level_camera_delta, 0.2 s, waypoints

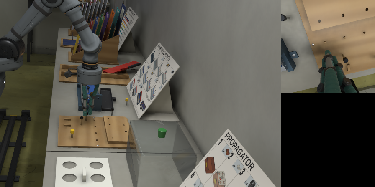R -149 700 1567, 0 100 0, 63 0 -77, 12. Base. Camera 742, 4 35 93, 99 -12 0

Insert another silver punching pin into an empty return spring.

R499486511500500500491 B500500500
